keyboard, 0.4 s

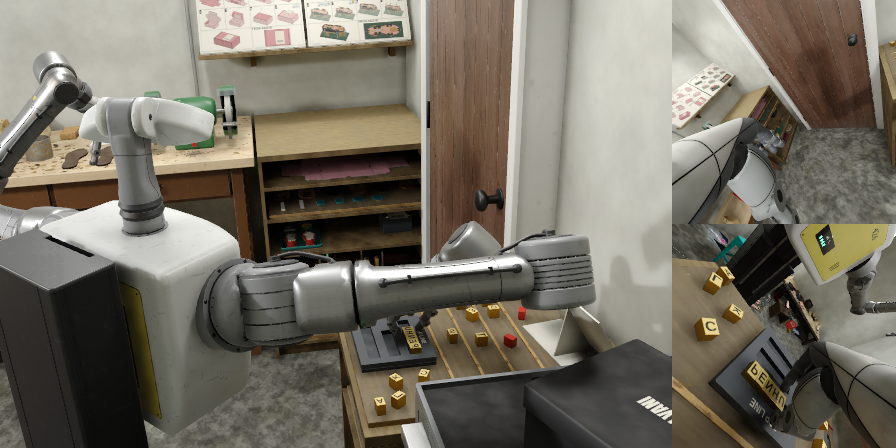R 106 773 1269, -5 93 37, -99 0 -13, 16, tips 15 28 134, 17 72 135, 7 48 68, -11 46 60. L -527 486 1617, 0 100 0, -64 0 -77, 104, tips 9 10 133, 25 -112 135, 6 -113 135, -11 -113 131. Camera 823, -2 39 92, 100 5 0

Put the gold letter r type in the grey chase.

R> d19 r26 w12 k2 q13 l1 x9 index 0 -2 0 middle 0 -1 11 ring 0 -2 11
